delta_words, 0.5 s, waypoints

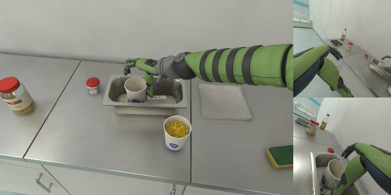R -34 526 548, -26 93 24, -70 -36 62, 115, tips 15 -24 142, 23 106 144, 6 105 144. L -264 382 -38, 36 68 64, 85 5 -53, 118, tips 15 27 141, 23 -110 144, 6 -110 144. Camera 675, -1 74 67, 100 1 0

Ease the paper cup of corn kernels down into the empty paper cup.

R right 72 up 41 near 95 tipnear 1 cw 7 open 3t500495499i500504500m500505500 L near 1 tipaway 0
